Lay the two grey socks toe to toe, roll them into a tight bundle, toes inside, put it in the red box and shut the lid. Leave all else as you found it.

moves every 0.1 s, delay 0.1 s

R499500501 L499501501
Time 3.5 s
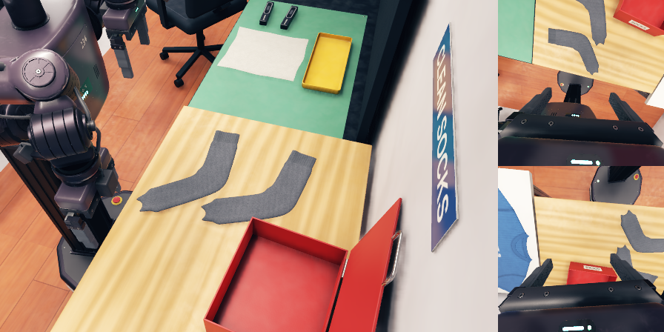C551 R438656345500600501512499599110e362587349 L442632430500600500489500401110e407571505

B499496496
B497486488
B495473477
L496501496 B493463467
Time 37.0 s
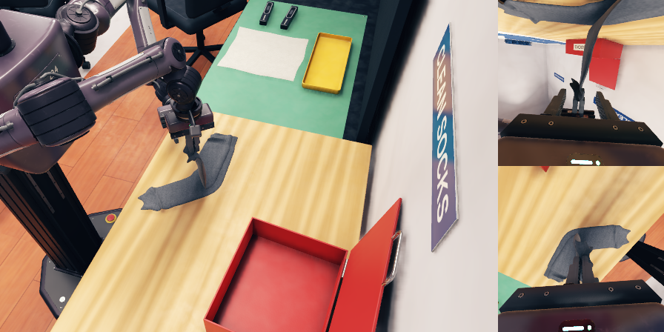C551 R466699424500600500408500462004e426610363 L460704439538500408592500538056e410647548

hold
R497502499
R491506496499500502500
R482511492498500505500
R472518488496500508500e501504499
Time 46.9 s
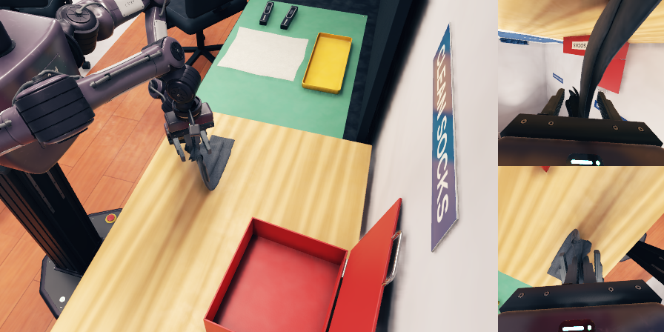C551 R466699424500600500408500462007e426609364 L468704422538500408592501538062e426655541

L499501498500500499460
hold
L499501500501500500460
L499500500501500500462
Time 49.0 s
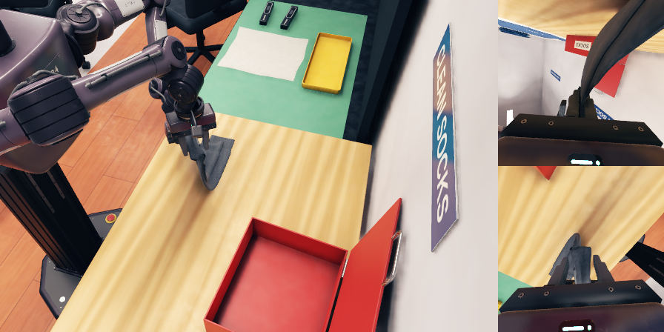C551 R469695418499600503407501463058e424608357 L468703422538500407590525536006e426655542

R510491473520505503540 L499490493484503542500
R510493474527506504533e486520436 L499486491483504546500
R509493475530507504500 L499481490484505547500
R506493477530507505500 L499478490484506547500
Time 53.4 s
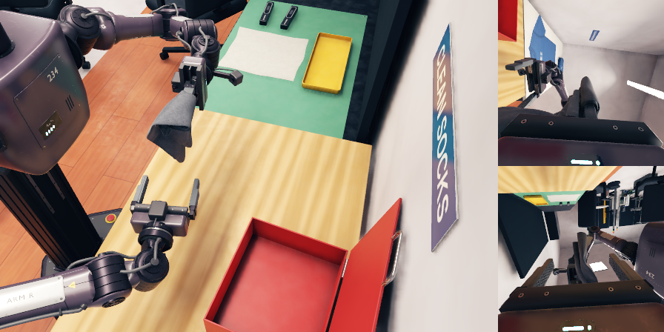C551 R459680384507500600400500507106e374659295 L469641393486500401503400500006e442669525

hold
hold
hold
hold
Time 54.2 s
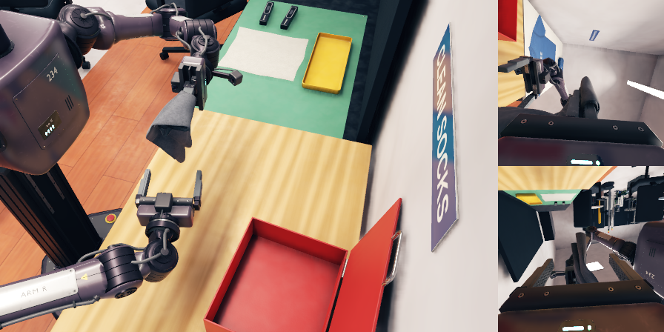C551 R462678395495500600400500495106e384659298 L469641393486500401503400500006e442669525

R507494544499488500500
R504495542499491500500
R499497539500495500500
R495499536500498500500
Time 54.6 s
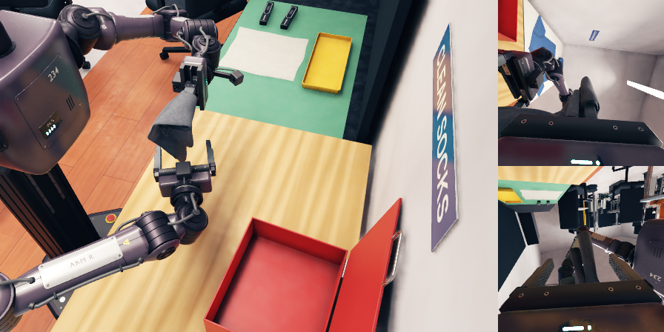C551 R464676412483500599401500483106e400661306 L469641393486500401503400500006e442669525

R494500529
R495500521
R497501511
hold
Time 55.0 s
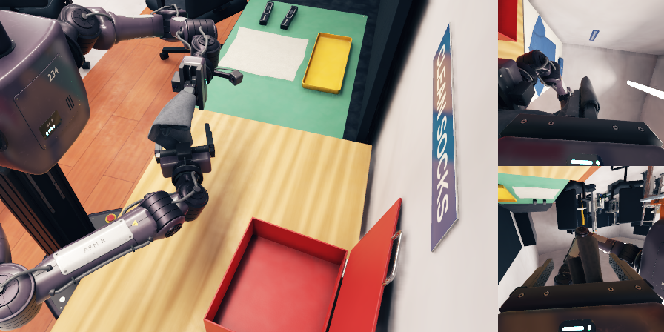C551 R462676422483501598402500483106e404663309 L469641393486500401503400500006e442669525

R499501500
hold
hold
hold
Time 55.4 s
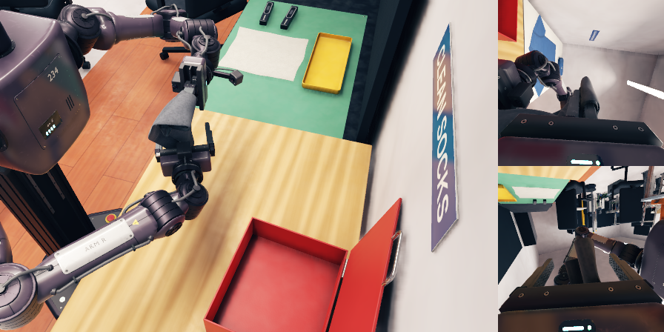C551 R462676422483501598402500483106e404663310 L469641393486500401503400500006e442669525

hold
R498501499
hold
hold
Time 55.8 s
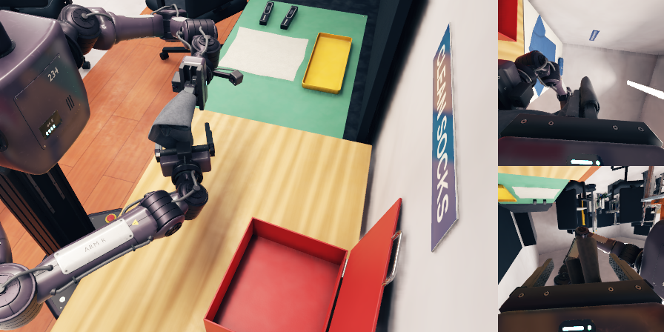C551 R462676421483501598402500483106e404663309 L469641393486500401503400500006e442669525

hold
hold
R499500500500500500460
R499500501500500500460
R499501501500500500460
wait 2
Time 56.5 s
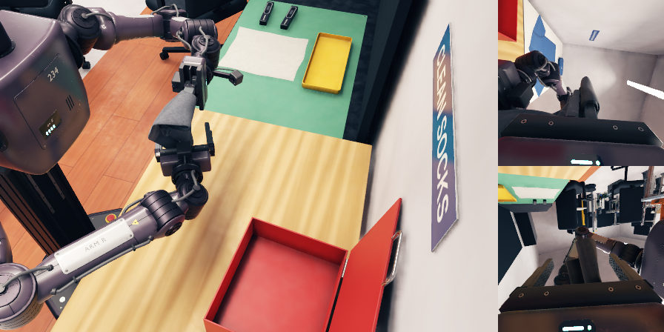C551 R462676422483501598402499483095e404663310 L469641393486500401503400500006e442669525

R498500500500500499460
R498500500500500499460
R499500500500500500460
R499501500500500500460
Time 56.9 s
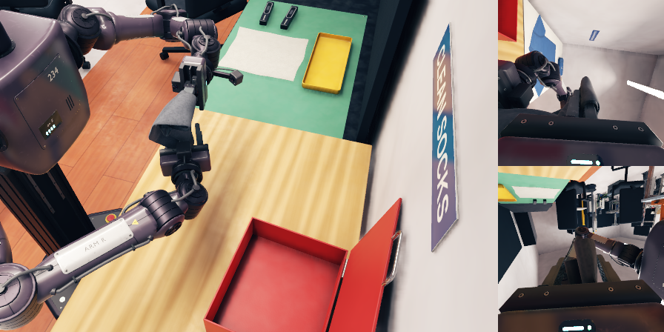C551 R462676422483501598402500483045e404663309 L469641393486500401503400500006e442669525

R499501500500500500462
hold
hold
hold
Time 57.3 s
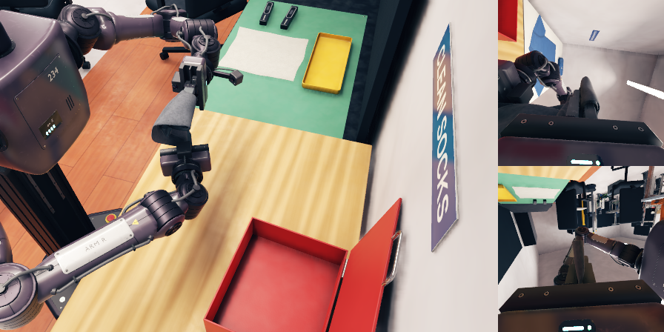C551 R462676422483501598402500483005e404663310 L469641393486500401503400500006e442669525

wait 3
R502500499501500498500 L499501500500500499500
R508500498501501495500 L499501500500500498500
R518500496502504489500 L499501500499500496500
R527498495502507484500 L498501500499500493500
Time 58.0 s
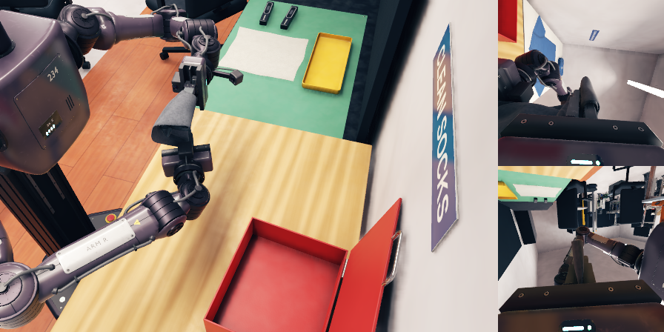C551 R465676421484500599401506484005e405663310 L469641393486500401501400500006e442669525

R535494492501512480500e504492501 L498501500499500491500
R540489490501517476500 L498500500498500489500
R541484487500516474500 L498500500498500488500
R539479485498513473500 L498500500499500488500
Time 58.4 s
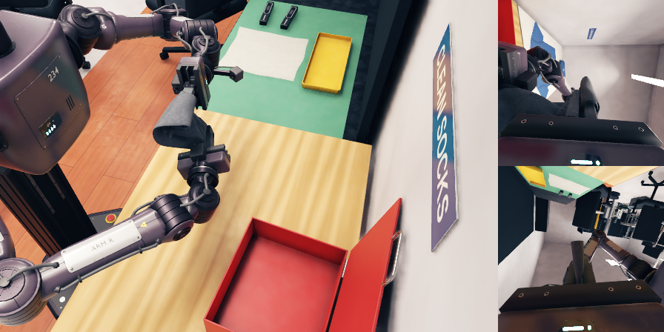C551 R484671417506501600410542506005e406660310 L469641393486500401483401503006e442669525

R534473485497508472500 L499500500498500487500
R527470485497503472500 L499501500498500487500
R520467485496500471500 L499502500498500487500
R514465486496500471500 L498502500498500486500
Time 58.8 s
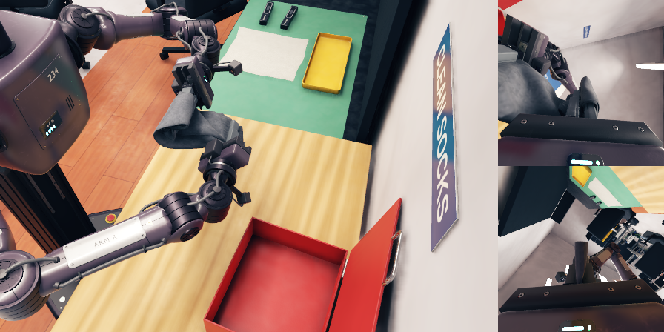C551 R496660411513500599432573509005e410652312 L469641393486500401467406505006e442668525

R507464487496500470500 L498504500498500485500
R500466488496500469500 L498506500498500485500
R494468489496500469500 L498508500498499485500
R488471492496500468500e492479494 L499510500498499485500
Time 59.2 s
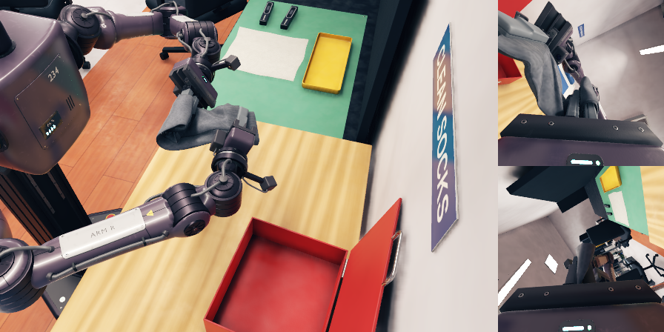C551 R499644406513500599473596503005e409644311 L469643393486500401447416508006e441668526

R483476496496500467500 L499511500498500485500
R478480499495500467500 L499512500498500485500
R474486501495500467500 L498513500498500484500
R471491503495500467500 L498514500498500484500
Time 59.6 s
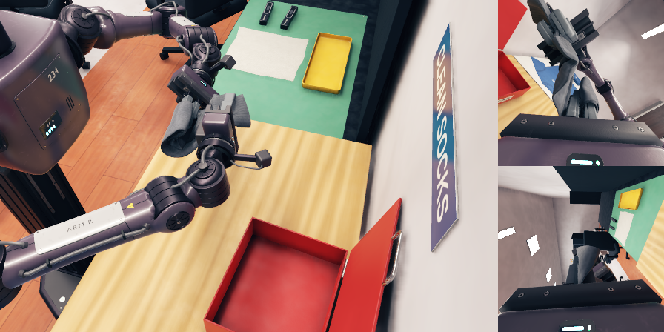C551 R491634404514500599523597496005e402636306 L469648393486500401429430510006e440668527

R469498504495500466500 L499514500498500484500
R467503505495499465500 L499514500498500484500e500498501
R467509505495499465500 L499514501498500483500e500497501
R468514504495499465500 L499513501497500483500e499499501
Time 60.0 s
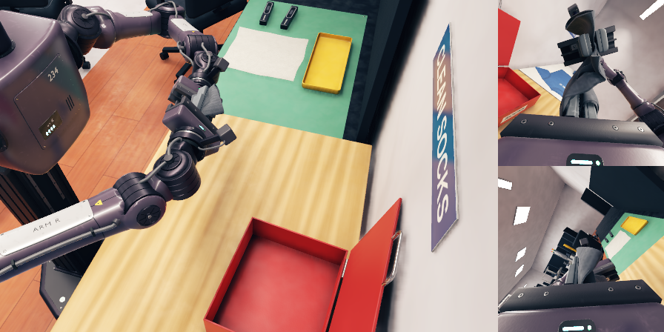C551 R478634406514500599568572490005e393632301 L469653393486500401414450512006e439667528

R470519504495500465500 L499512500497500483500
R473522504495500464500 L499511500498500483500
R476524503494499464500e490496497 L499510500498500483500
R479526502494499464500e492496498 L499508500497499483500
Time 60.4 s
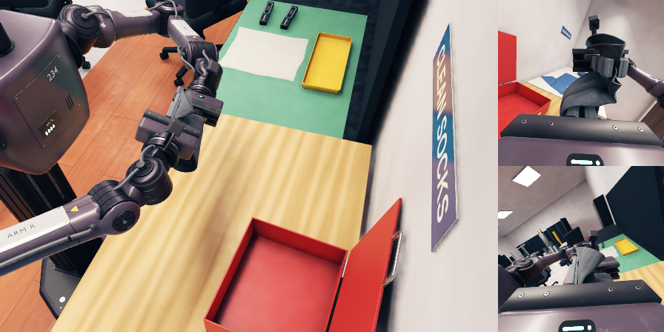C551 R465642408514500599596526486005e386631298 L469658393486500401404474513006e439668529

R484524502495499465500e497499499 L499506500497499484500
R489521502496500468500 L499504500498500485500
R493516501496500476500 L500503501499500489500
R495511501497499485500 L499502501499500493500
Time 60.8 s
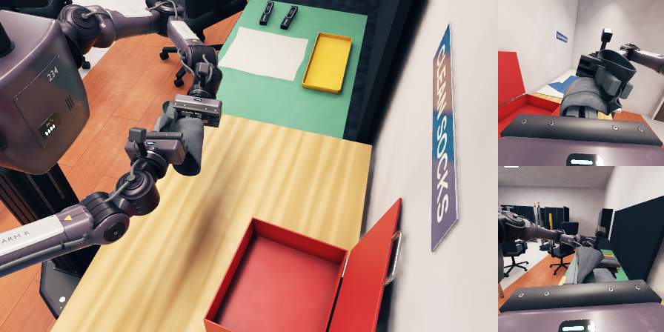C551 R459652408514500599596476486005e384631298 L469661393486500401401498514006e438667529

R497505501498499492500
L499500500
R499501500500500500500 L499500500500500499500
hold
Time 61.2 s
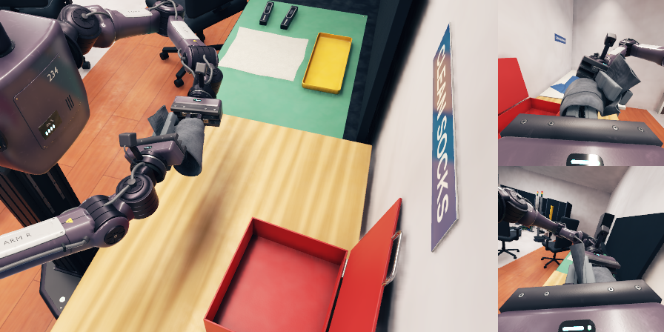C551 R459653408513501599593466488005e385631298 L469661393486500401401502514006e438667529

R498501500
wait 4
R498501500500500500517
hold
R497501500
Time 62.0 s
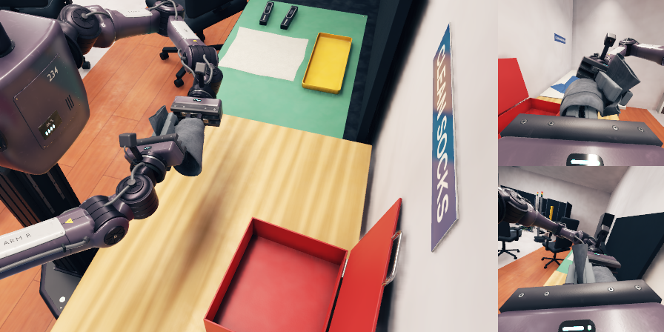C551 R459653408513501599593466488005e385631298 L469661393486500401401502514006e438667529

R496501501
R492503501 L499500500499500496500
R487506501 L499500500499500491500
R483507500 L499500500498500485500
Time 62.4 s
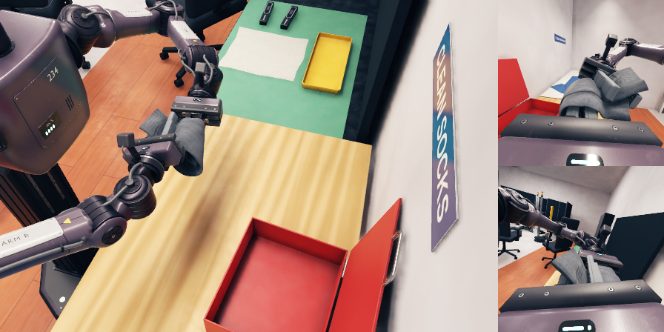C551 R456654409513501599593466488022e382632297 L469661393486500401401506514006e439667529

R481506498e484509494 L498501501497500480500
R480505490499501501500 L498501501497500477500
R481502481496501504500 L499501500497500475500
R489498471489502510500 L499500499496500474500
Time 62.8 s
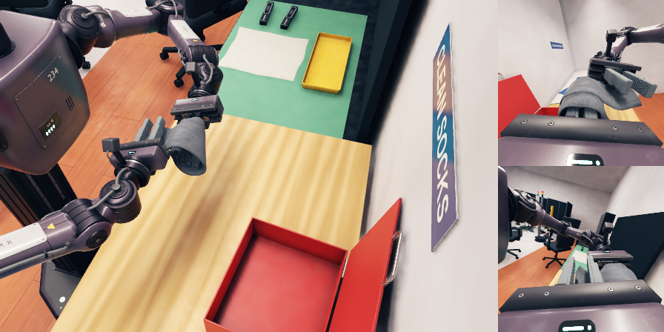C551 R449657406514502599594467487022e371635294 L469661393486500401408537513006e439666529

R498495462482503516500 L499500500496500475500
R504493458479504519500 L499501501496500476500
R506493458479504520500 L499501501497500478500
R505493467482503517500 L500501501498499483500
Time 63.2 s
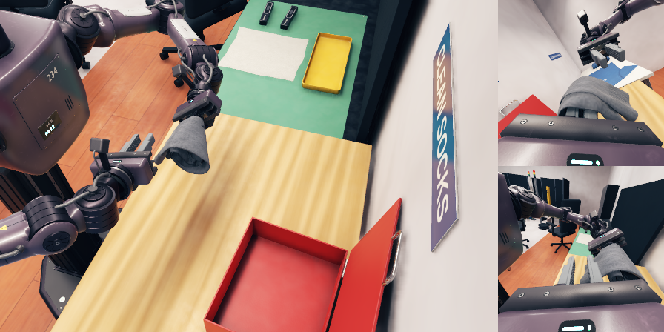C551 R448654389515531594598487488022e361631294 L469661393486500401428568510006e439665530

R503495478487502512500 L499501500498499489500e502495500
R501498490 L498500501499500495500
R499500497498500501500 L498500501
L499501500500500499500
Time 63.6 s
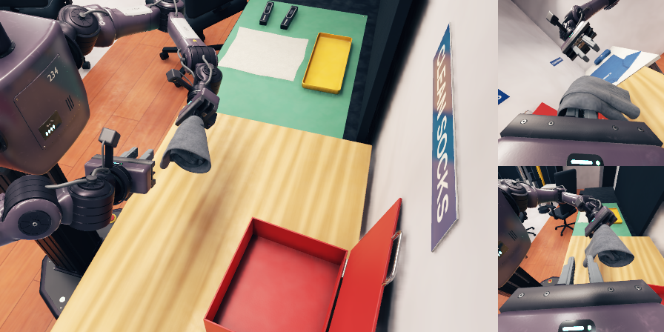C551 R450652380512547588599500487022e362627295 L469661393487500401438578508006e439664530

L499501500
hold
hold
hold
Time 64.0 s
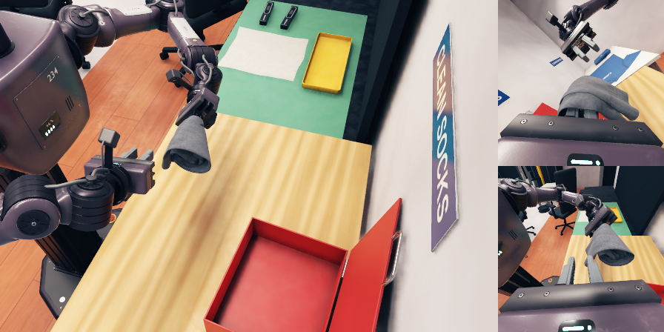C551 R450652380512547587599500487022e362627295 L469661393487500401438578508006e439664530

R499500502
hold
hold
hold
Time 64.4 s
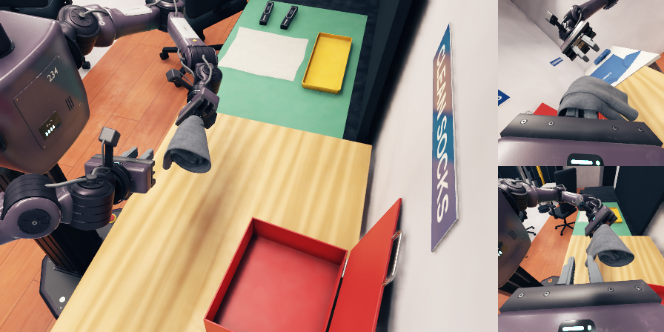C551 R450652380512547587599500487022e362627295 L469661393487500401438578508006e439664530

hold
hold
hold
hold
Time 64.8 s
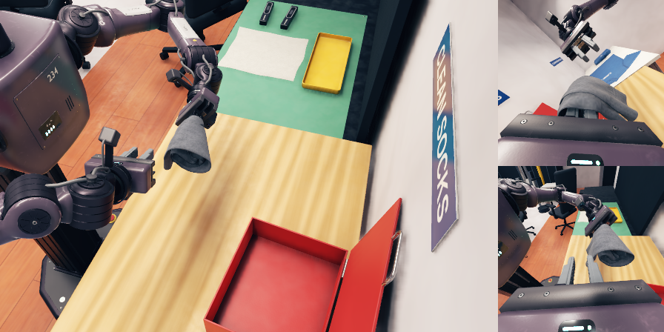C551 R450652380512547587599500487022e362627295 L469661393487500401438578508006e439664530

hold
hold
hold
hold
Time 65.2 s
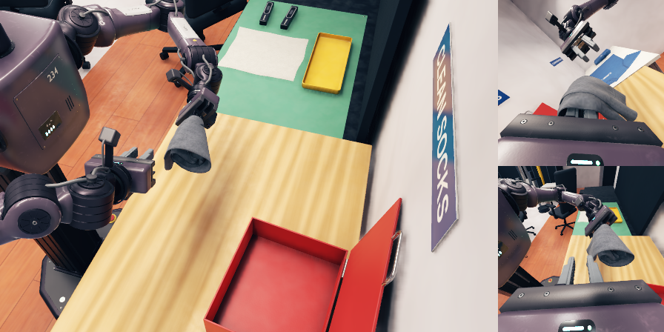C551 R450652380512547587599500487022e362627295 L469661393487500401438578508006e439664530

hold
hold
hold
hold
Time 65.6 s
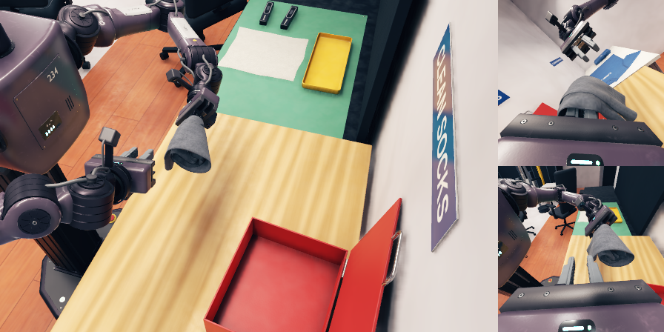C551 R450652380512547587599500487022e362627295 L469661393487500401438578508006e439664530

hold
hold
hold
hold
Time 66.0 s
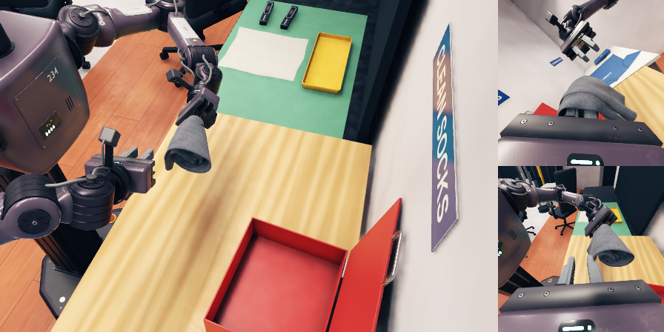C551 R450652380512547587599500487022e362627295 L469661393487500401438578508006e439664530

hold
hold
hold
hold
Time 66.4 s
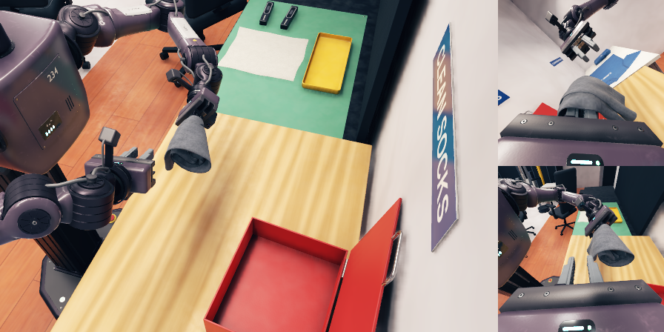C551 R450652380512547587599500487022e362627295 L469661393487500401438578508006e439664530

hold
hold
hold
hold
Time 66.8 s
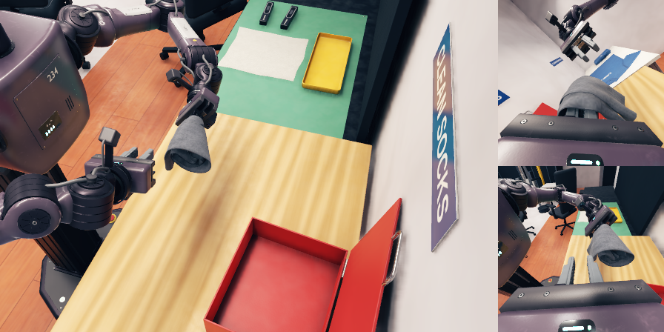C551 R450652380512547587599500487022e362627295 L469661393487500401438578508006e439664530

hold
hold
hold
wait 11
R508501503492500501540e514479506
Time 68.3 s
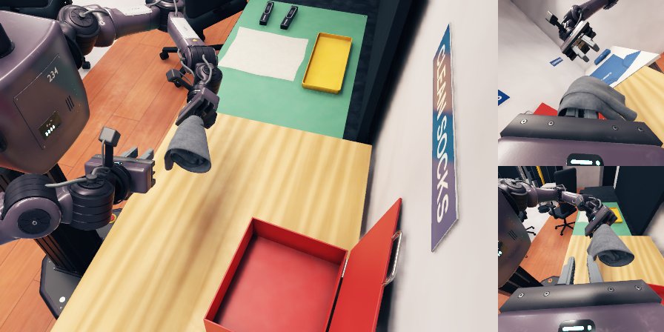C551 R450652380512547587599500487022e362627295 L469661393487500401438578508006e439664530

R517502505484500502540e528462514
R526502508477500503540e540449526
R532503509473500504540e546441540
R532504510471500504540
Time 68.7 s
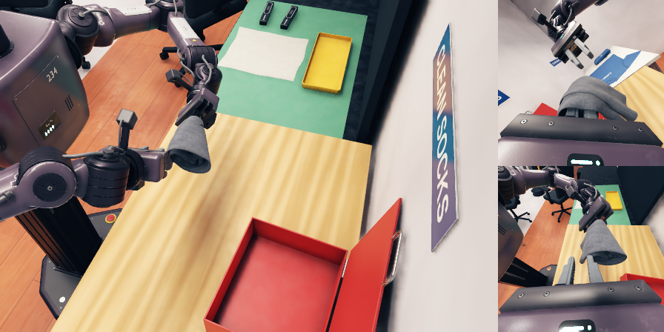C551 R459653382510569572599500487026e378606306 L469661393487500401438578508006e439664530

R527507510471501504540
R517513510476501503540
R508519509481500502540
R503522507484500502540
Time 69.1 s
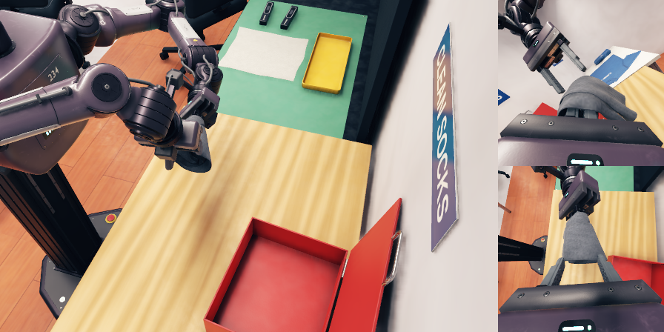C551 R470657387505591540599500486070e392590328 L469661394487500401438578508006e439664530

R501523508486500501530
R500522508487500501500
R499518506490500501500
R499510503494500501500
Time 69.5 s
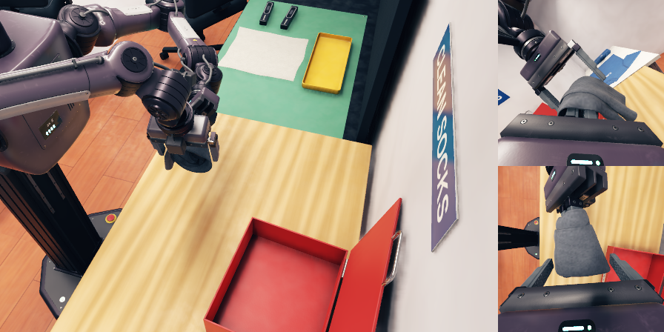C551 R471667391503598518599500486108e398586340 L469661393487500401438578508006e439664530

hold
hold
R498500499
hold
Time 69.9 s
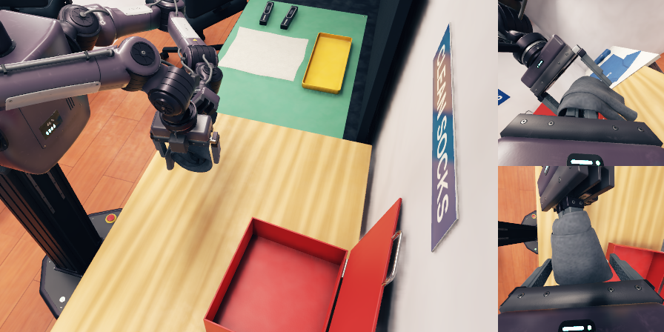C551 R471668391502599516599500486108e399586342 L469661393487500401438578508006e439664530

hold
hold
hold
hold
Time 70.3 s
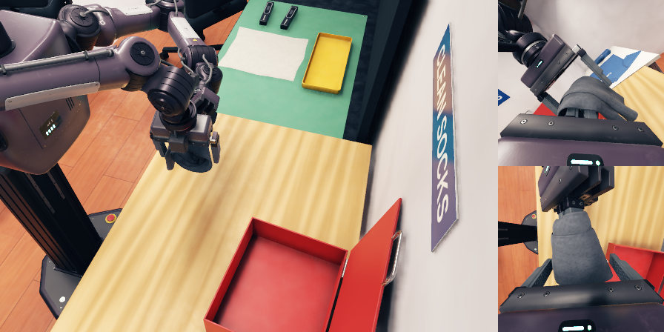C551 R471668391502599517599500487108e399586342 L469661393487500401438578508006e439664530

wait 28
R498502499500500499460
R498502500500500500460
R498501500500500500460
hold
R499501499501500500460
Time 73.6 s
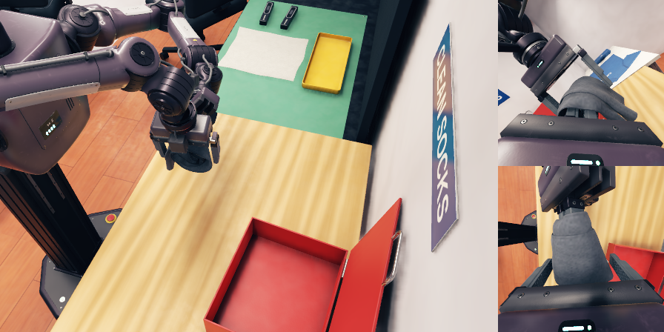C551 R470668391502599516599500487095e399586342 L469661393487500401438578508006e439664530

R499501499501500500490
R498501499500500500490
R498501499500500500490
R499501500500500500490
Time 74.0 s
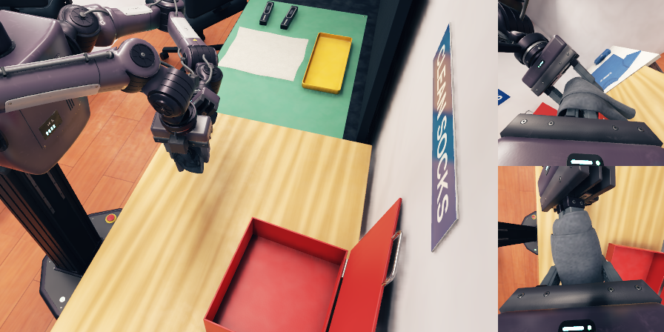C551 R470668391502599517599500487062e399586341 L469661393487500401438578508006e439664530

R499501500500500500490
R500500499500500499490
R500500499500500499490
R499500499500500500490
